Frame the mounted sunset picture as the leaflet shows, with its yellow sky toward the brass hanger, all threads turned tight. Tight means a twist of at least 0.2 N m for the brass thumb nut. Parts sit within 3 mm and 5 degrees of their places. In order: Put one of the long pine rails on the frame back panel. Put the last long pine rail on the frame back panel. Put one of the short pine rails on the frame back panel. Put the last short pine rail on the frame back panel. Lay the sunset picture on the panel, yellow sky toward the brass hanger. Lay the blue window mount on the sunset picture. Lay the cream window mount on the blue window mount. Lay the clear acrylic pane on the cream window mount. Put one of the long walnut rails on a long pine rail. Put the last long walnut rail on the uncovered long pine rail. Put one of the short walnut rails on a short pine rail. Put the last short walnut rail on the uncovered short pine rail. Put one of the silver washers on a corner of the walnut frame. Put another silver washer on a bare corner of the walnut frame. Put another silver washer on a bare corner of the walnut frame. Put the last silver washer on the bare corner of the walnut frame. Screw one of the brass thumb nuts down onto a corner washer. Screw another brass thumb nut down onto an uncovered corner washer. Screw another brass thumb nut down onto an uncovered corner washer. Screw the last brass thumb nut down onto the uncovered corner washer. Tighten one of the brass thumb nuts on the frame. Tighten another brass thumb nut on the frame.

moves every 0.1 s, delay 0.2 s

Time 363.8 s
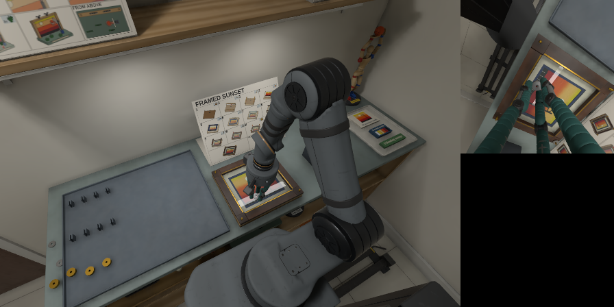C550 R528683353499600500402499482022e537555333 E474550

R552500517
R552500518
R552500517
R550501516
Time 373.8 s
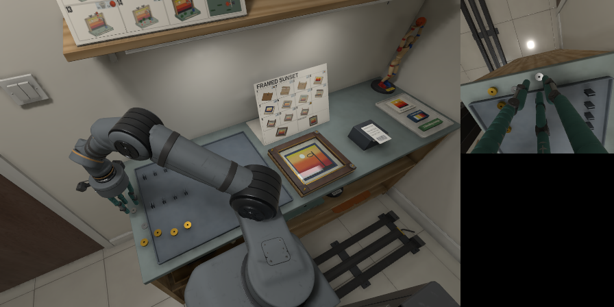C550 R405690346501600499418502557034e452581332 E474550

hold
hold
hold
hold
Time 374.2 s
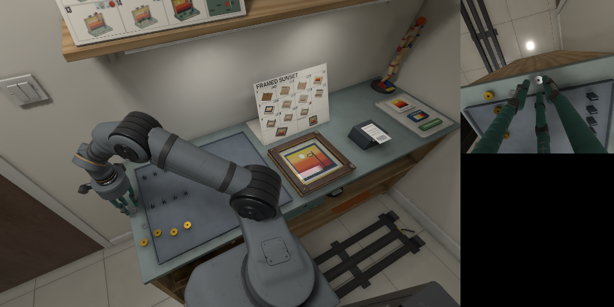C550 R404692346500600500418500557034e450584332 E474550

hold
R500511502
R499521503501501500500
R499521502
R499514501
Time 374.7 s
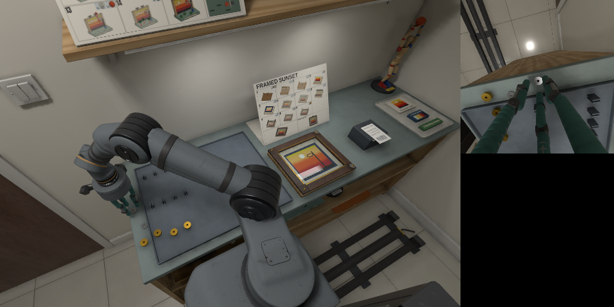C550 R405696347500600500418500557034e450585333 E474550

R500507501
hold
hold
hold
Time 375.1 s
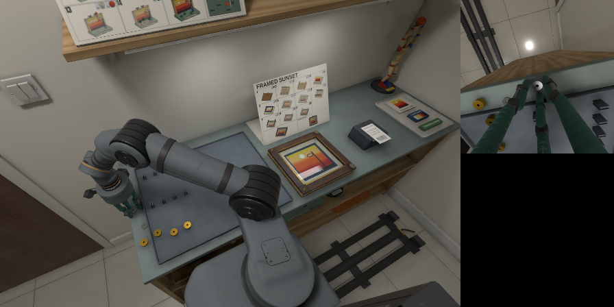C550 R404701347500600500418500557034e448590333 E474550

hold
R500501500500500500479
hold
hold
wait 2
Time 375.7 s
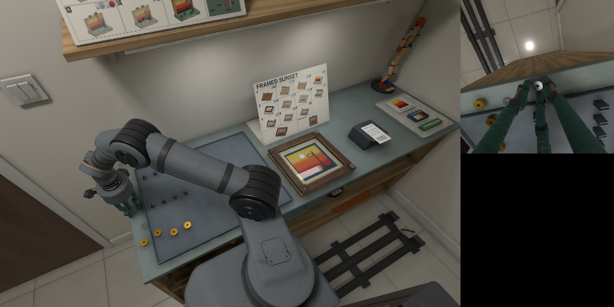C550 R404701347500600500418500557027e448590333 E474550

R500500500
hold
hold
hold
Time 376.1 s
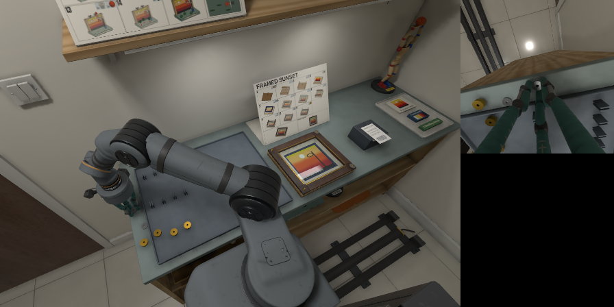C550 R404701347500600500418500557022e448590333 E474550

hold
R500486500
R501472501
R508461504500499500500
R518460507500498499500
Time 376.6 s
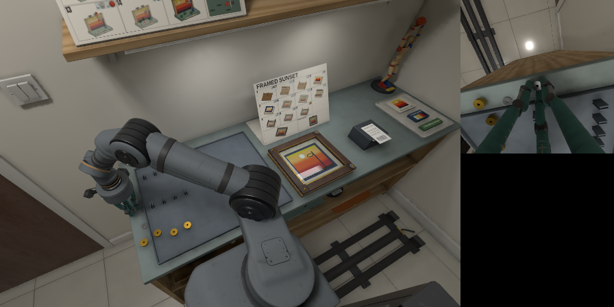C550 R404699347500600500418500557022e449588333 E474550

R531473515499497499500
R543489521499496499500
R548498524499495500500e537488516
R549500525500495500500
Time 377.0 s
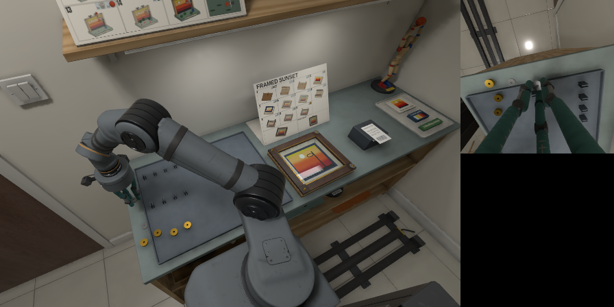C550 R412684351500600501416499555022e458576335 E474550

R549500524500495499500
R548500524500495499500
R548500524500495499500
R549500524500495499500
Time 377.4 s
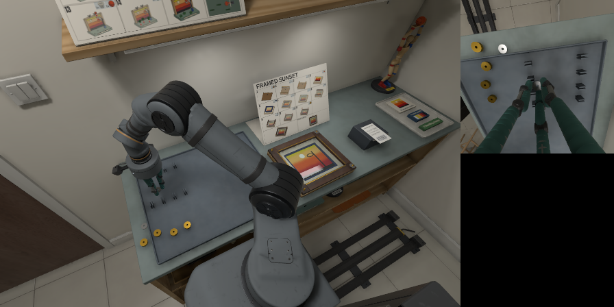C550 R433683361499600501412499548022e473570341 E474550

R549500525500495499500
R548500525500495500500
R548500524499496500500
R548500524500496499500
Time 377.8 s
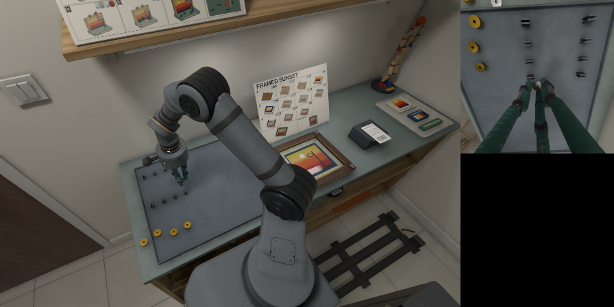C550 R455683371500600501409499541022e488566347 E474550

R548500524500495499500
R548500524500495499500
R548500525500495499500
R548500525500495499500e534501509
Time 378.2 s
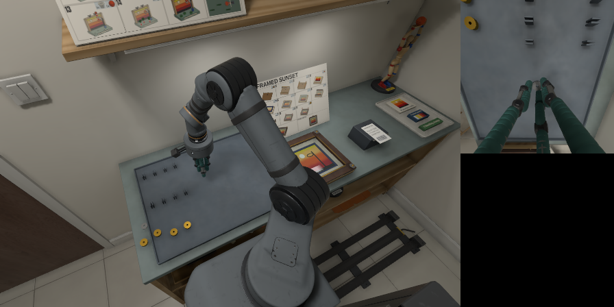C550 R476683382500600500406500534022e502565353 E474550

R548500524500495500500
R549500524501495500500
R548500524501496500500
R548500524500496499500
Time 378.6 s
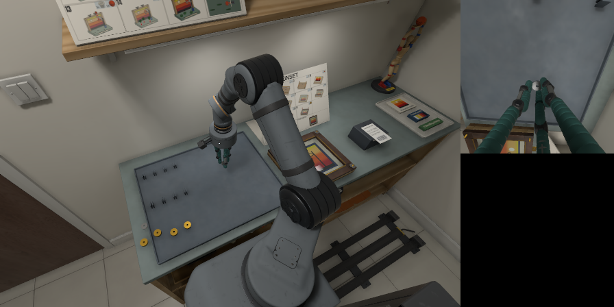C550 R497683392500600500404500527022e517565358 E474550

R548500524500495499500
R549500525501495499500
R548500524501495500500
R548500524500495500500
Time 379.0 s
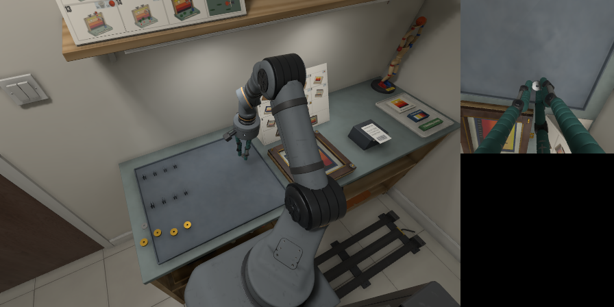C550 R519683403500600500402500520022e531567363 E474550

R548500524500495499500
R546501524501495499500
R536505518
R525507512501498499500
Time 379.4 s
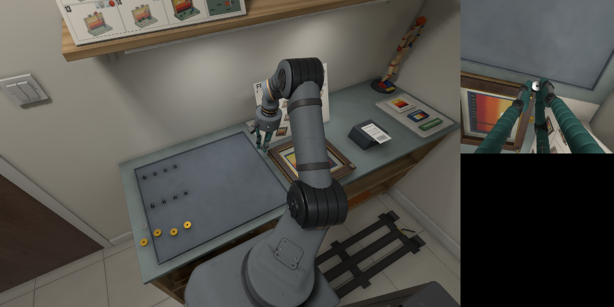C550 R540683413500600499401500512022e543572368 E474550

R512505507501498499500
hold
hold
hold
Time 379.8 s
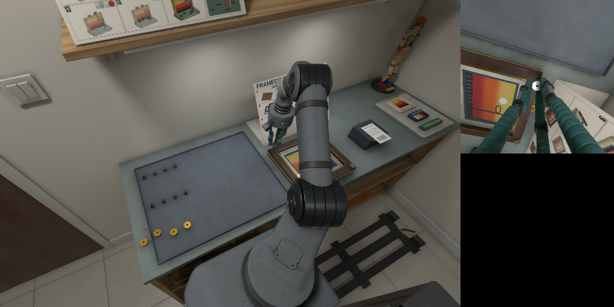C550 R552685419500600500400500508022e550576371 E474550

hold
hold
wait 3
R496505496
R494510492
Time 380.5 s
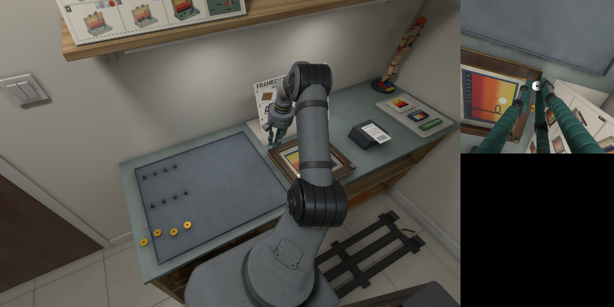C550 R552685419500600501400500508022e550576371 E474550

R495511493
R498510497
R500509500
R500508500
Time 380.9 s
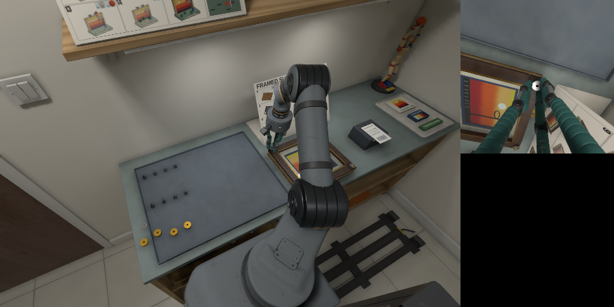C550 R550689416500600501400500508022e549577371 E474550

R500504500
hold
hold
hold
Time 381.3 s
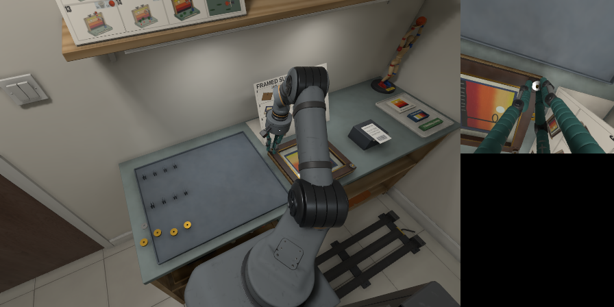C550 R550691416500600501400500508022e549579372 E474550

hold
hold
hold
R500501500500500500512
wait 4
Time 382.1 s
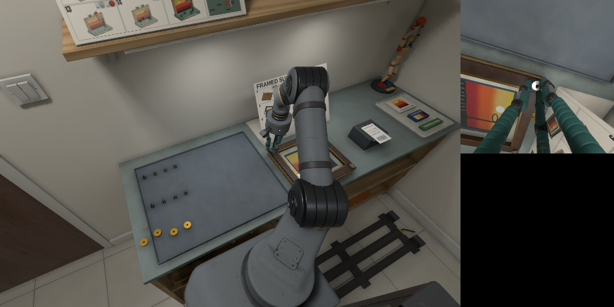C550 R550691417500600501400500508027e549579372 E474550

hold
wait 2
R497488498
R491476494499499500503e497485488
R477477485500497500500
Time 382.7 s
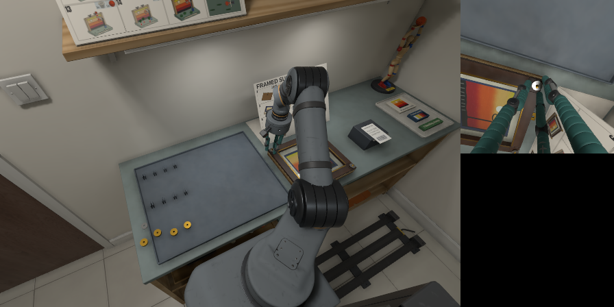C550 R550691416500600501400500508033e549579372 E474550

R464486475500496500500
R456495470499495500500
R454499470499494500500
R454500470500494501500
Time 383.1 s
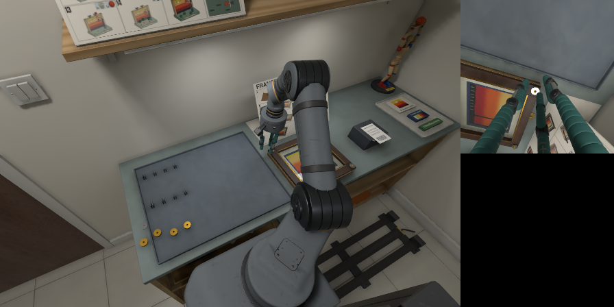C550 R540683410500600501400500505037e544571366 E474550

R455499469500495501500
R455500469499495500500
R454500470499495500500
R454500470499495501500
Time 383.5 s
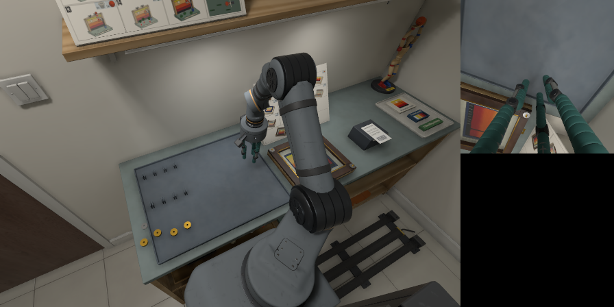C550 R520683397500600501400500496037e532564359 E474550

R455500469499495501500
R455500469499495500500e472499484
R454500469499494500500e471500484
R455500469499494501500
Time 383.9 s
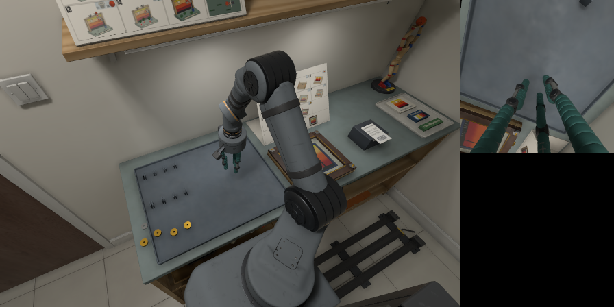C550 R500683384500600501401500488037e518561353 E474550

R455500470500495501500
R455500470500495500500
R454500469499495500500
R454500469499495501500
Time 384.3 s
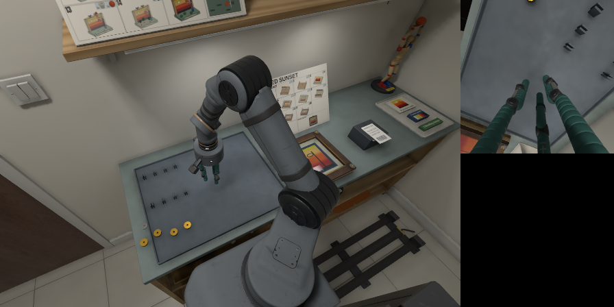C550 R480683370500600501402500480037e505561346 E474550

R455500469500494501500
R455500470500494500500
R454500469499495500500
R454500470499495501500
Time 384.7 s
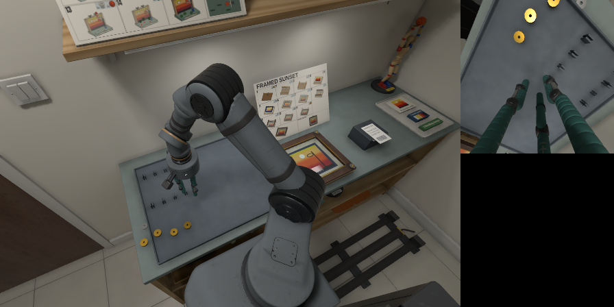C550 R460683357500600501404500472037e491562339 E474550

R455500470500495501500
R455500469500495501500
R455501469500494501500e472512482
R458508472500495500500
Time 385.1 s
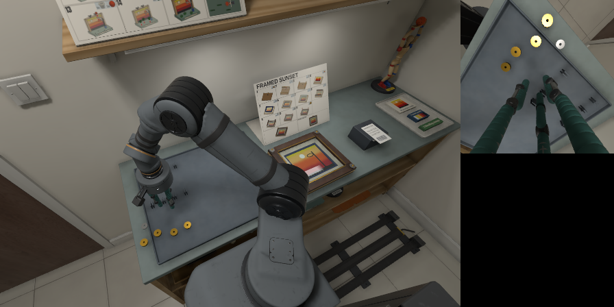C550 R440683344500600500406500465037e477565332 E474550

R464515476500496500500
R477522485500497501500
R491524494
R499515499
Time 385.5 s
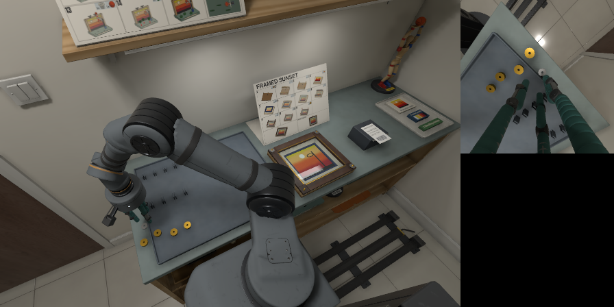C550 R422686332501600500409501458037e463571325 E474550

hold
hold
hold
R500500501
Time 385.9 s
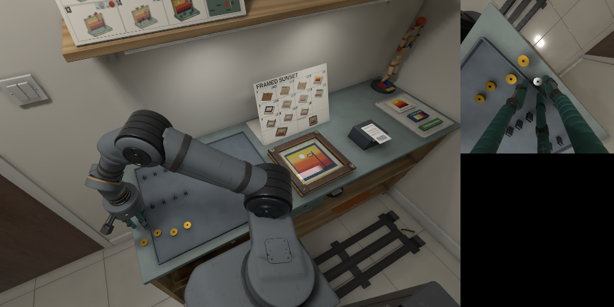C550 R419693330500600500410500457037e459576324 E474550

hold
hold
hold
R493505505
R487510511
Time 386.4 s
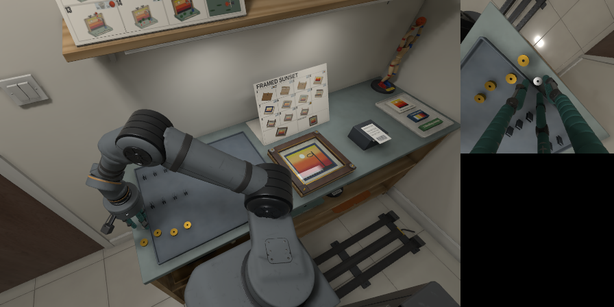C550 R419693330500600500410500457037e459576324 E474550

R487514512
R490514509
R494511505
R498508501
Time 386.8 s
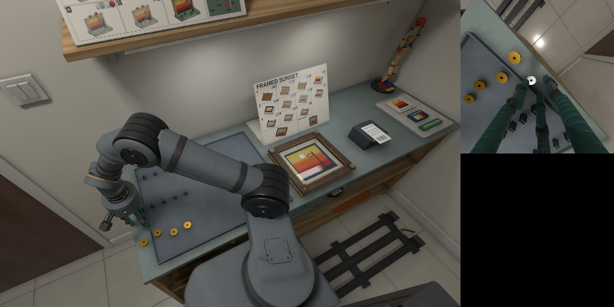C550 R416697334500600500410500457037e456580326 E474550

R500505500
R499503500
R497503499
R494503497
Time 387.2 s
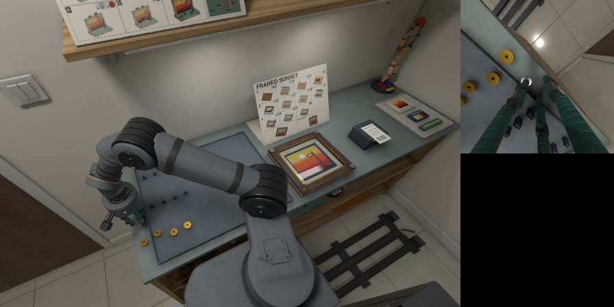C550 R414700335500600500410500457037e453584327 E474550

R492503496
R492503496
hold
R498501499
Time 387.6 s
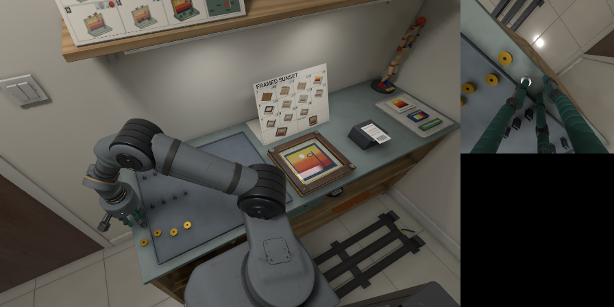C550 R412700334501600500410500457037e452584327 E474550

R501495498
R505488496
R512487492
R516492490
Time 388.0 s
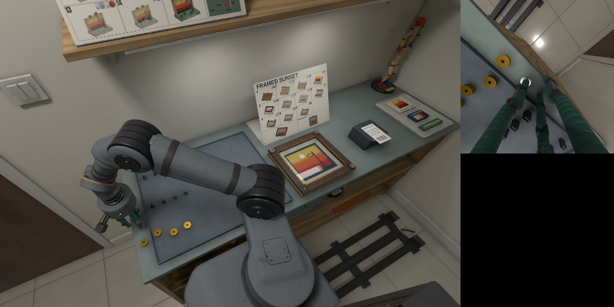C550 R411699333500600500410500457037e452584326 E474550

R511496493
hold
hold
R500501500
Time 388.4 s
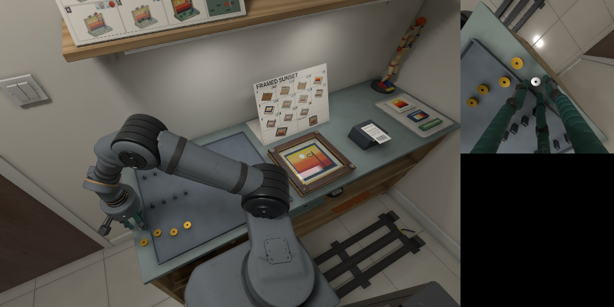C550 R416695330499600500410500457037e456578324 E474550

hold
hold
hold
R501508500
R502515499
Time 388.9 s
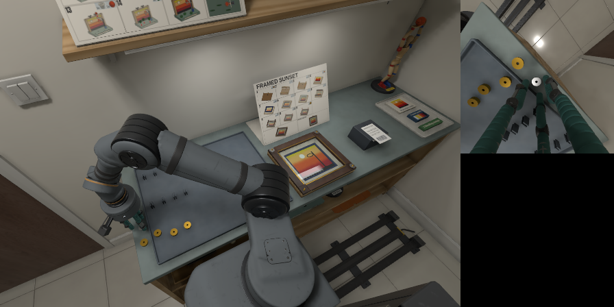C550 R416695330500600500410500457037e456578324 E474550

R502514499
R501510500
R500505500
hold
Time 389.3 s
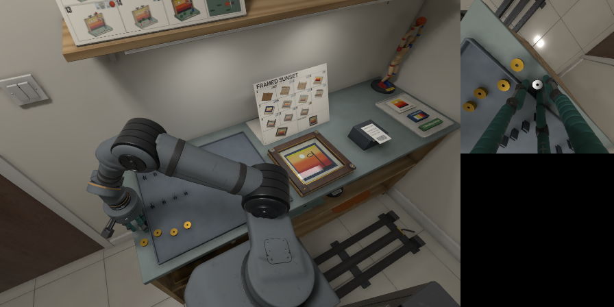C550 R417700330500600500410500457037e455581324 E474550

hold
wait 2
R500501500500500500476
hold
hold
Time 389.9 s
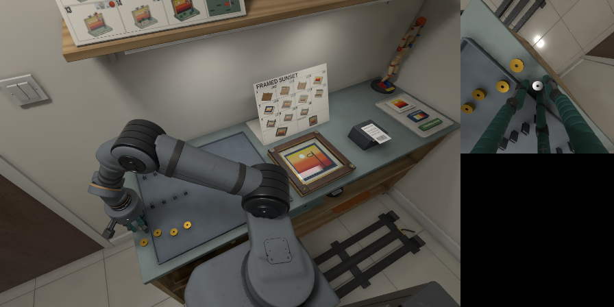C550 R417701330500600500410500457037e455582324 E474550

hold
R499500501
hold
R500500500
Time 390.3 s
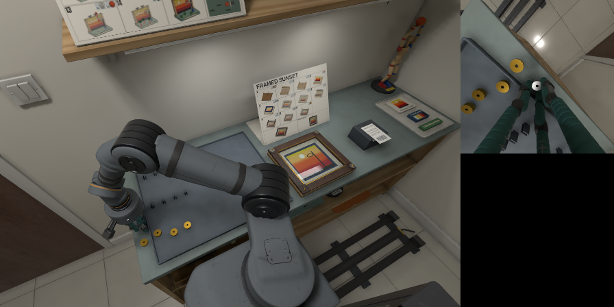C550 R417701330500600500410500457023e455582324 E474550

hold
hold
hold
R500486500
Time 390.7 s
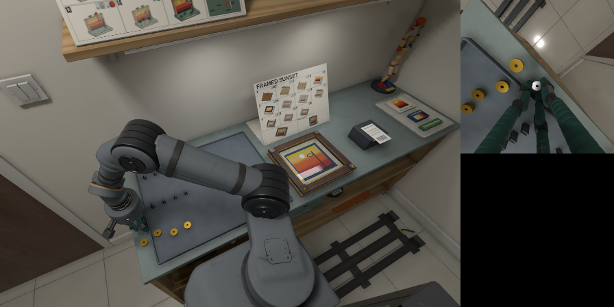C550 R417701330500600500410500457022e455582324 E474550

R501472500
R509461502
R519460504
R533472508
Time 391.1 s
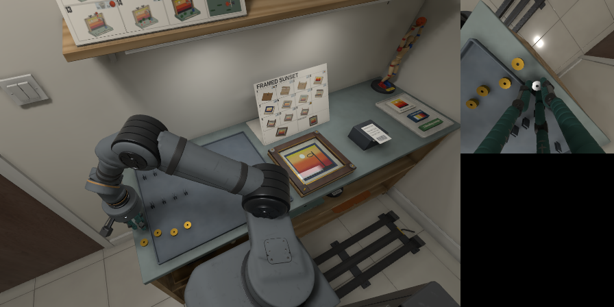C550 R417695330500600500410500457022e457578324 E474550

R546489512e537482507
R552498513
R553500513
R553500513
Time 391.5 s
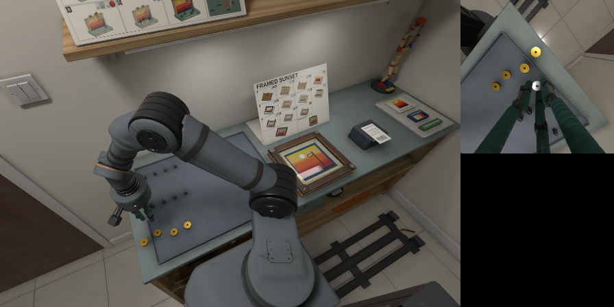C550 R431683333499600501410500457022e471566325 E474550

R553501512
R553500513
R552500513
R552500513
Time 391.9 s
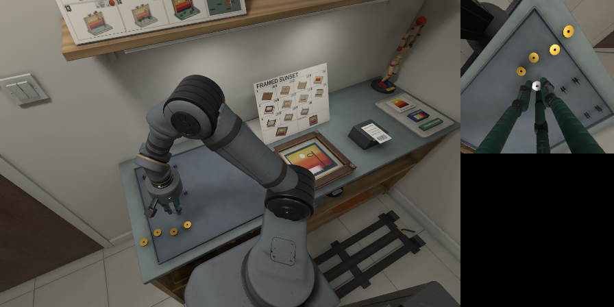C550 R454683338499600500410499457022e486560328 E474550

R552500513
R553500513
R553500513
R553500513
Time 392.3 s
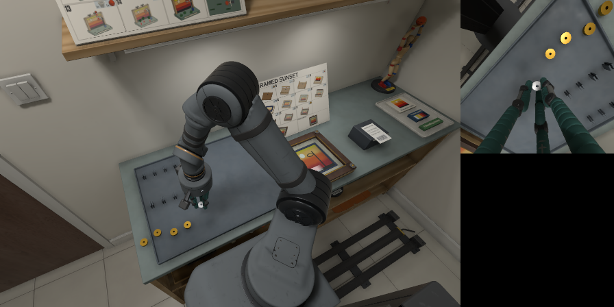C550 R477682344499600500410499457022e501556332 E474550

R552500513
R552501513e539499505
R552500513e542501502
R553500512
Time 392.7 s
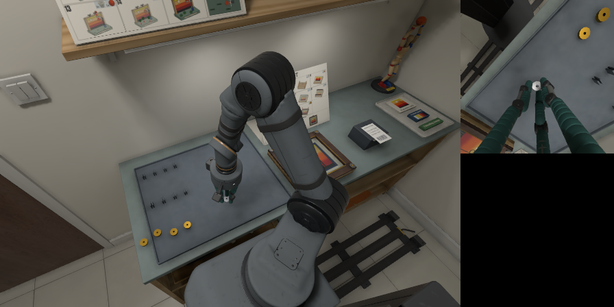C550 R500682349499600500410499457022e516553335 E474550

R553500513
R552501513
R553500513
R553500513
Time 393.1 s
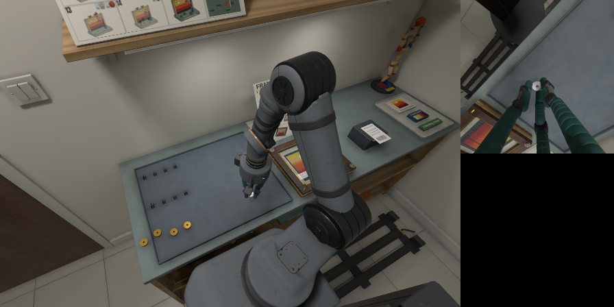C550 R523683355499600500410499457022e534554337 E474550

R553500513
R553500514
R553500514
R552500513
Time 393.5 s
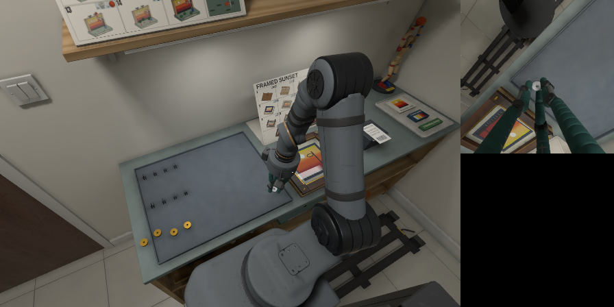C550 R546683360499600500410499457022e551555339 E474550

R550501512
R540504510
R527507508
R513505505
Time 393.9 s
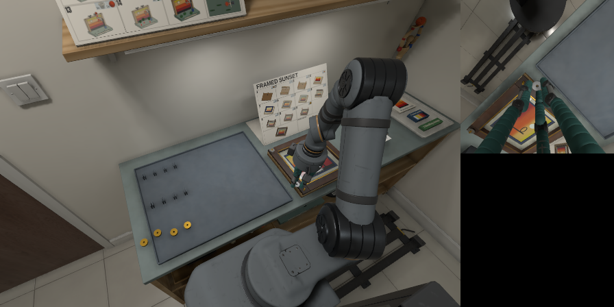C550 R569683365499600500410499457022e566557339 E474550

hold
R500500500
hold
hold
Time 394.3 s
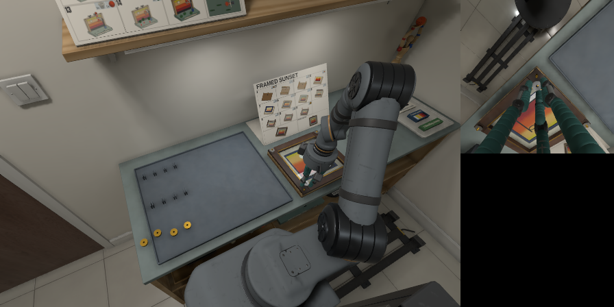C550 R576685367500600500410500457022e571559340 E474550

hold
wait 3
R498505493
R497510487
R499510491
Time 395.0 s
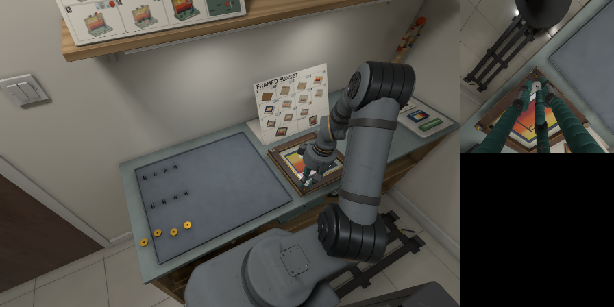C550 R576685367500600500410500457022e571559340 E474550

R500509497
R500509500
R500508500
R500505500
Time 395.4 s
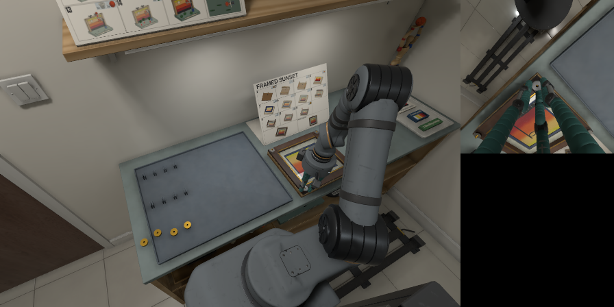C550 R576690363500600500410500457022e571561341 E474550

hold
hold
hold
hold
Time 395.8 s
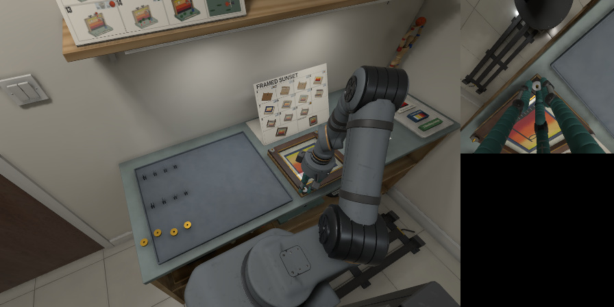C550 R576692363500600500410500457022e571563343 E474550

hold
hold
R500501500500500500512
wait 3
R500501501
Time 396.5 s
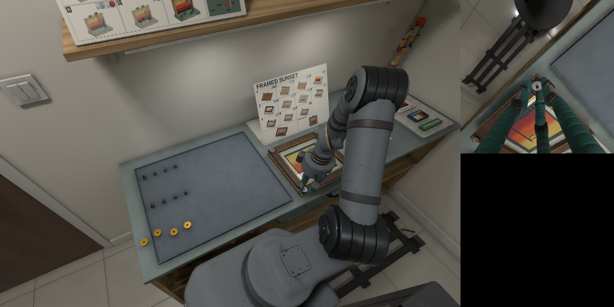C550 R576692363500600500410500457028e571563343 E474550

hold
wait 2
R496488499500499500500
R490477497500498500506
R474478492500496500500
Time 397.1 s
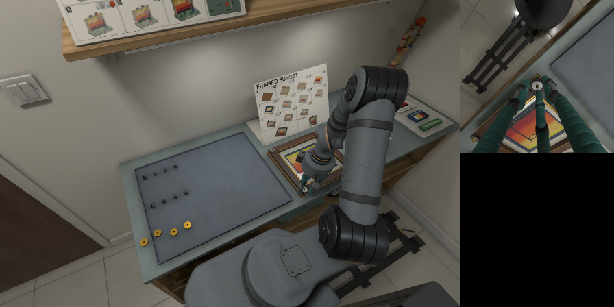C550 R576692363500600500410500457033e571563343 E474550

R458487488500494500500
R449494486499493500500e466491494
R448498484499493500500e465495494
R449500483499492501500e467498493
